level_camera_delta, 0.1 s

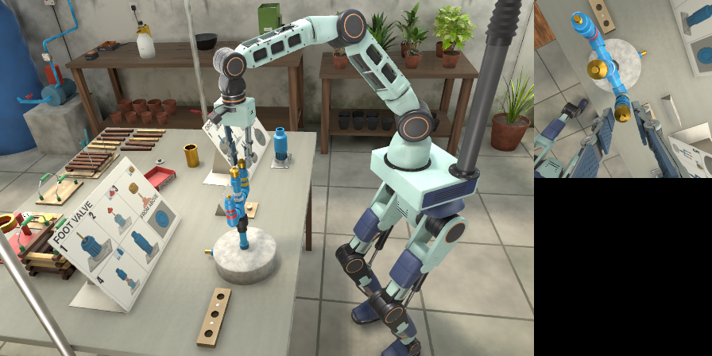R -112 578 957, 0 100 0, -94 0 34, 33. Base. Camera 915, -4 56 83, 100 6 0

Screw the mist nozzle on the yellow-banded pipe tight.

R500500500500446500500 B500500500
